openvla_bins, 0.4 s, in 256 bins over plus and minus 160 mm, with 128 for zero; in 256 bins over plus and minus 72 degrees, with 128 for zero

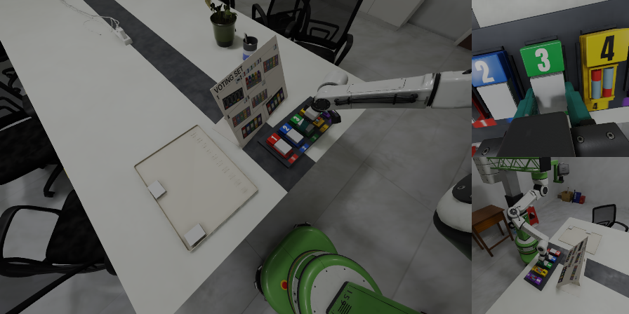R 330 -151 739, 0 41 91, 73 -62 28, 45. Base. Head -42 65. Camera 658, 0 -42 -91

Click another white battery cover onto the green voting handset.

128 130 135 126 128 128 89 128 128 128 128 128
